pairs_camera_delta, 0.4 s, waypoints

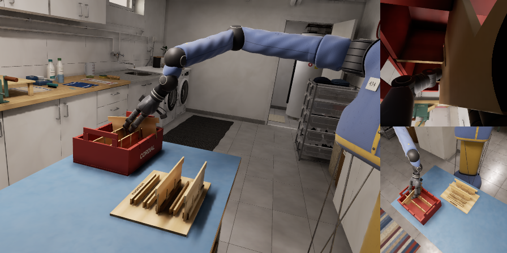R -254 8 1182, -64 70 31, -24 20 -95, 0, tips 0 -12 175, 15 9 177, -15 9 178. Camera 1330, 10 -95 -29

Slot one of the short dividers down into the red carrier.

position x=-1 y=+2 z=+1 rotation rx=+0.0 ry=+0.1 rz=-0.3 grip=+2 thumb thumb_x=+0 thumb_y=-2 thumb_z=+0 index index_x=+0 index_y=+2 index_z=+0 middle middle_x=+0 middle_y=+2 middle_z=+0
